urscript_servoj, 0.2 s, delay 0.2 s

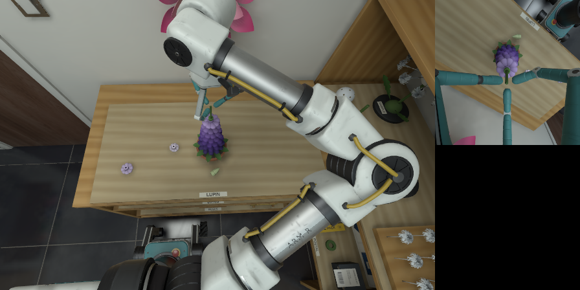R joints 135 56 -96 116 120 -104 -34, 504 -253 1078, 0 0 -100, -10 100 0, 19, tips 0 -16 167, 14 8 167, -14 7 167. Torso joints 242. Base. Camera 169 -247 1587, 40 -4 -91, -5 -100 2
servoj([2.3639, 0.9825, -1.6739, 2.0165, 2.0878, -1.8081, -0.5907])
rq_move(227)
set_thumb([0.000, -0.016, 0.167])
set_index([0.014, 0.008, 0.167])
set_middle([-0.014, 0.007, 0.167])
set_torso([0.242])
set_base([0.000, 0.000, 0.0000])

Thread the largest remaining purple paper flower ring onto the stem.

servoj([2.4006, 0.8401, -1.6355, 2.0021, 2.1787, -1.7824, -0.4567])
rq_move(217)
set_thumb([0.000, -0.020, 0.167])
set_index([0.017, 0.009, 0.167])
set_middle([-0.017, 0.010, 0.167])
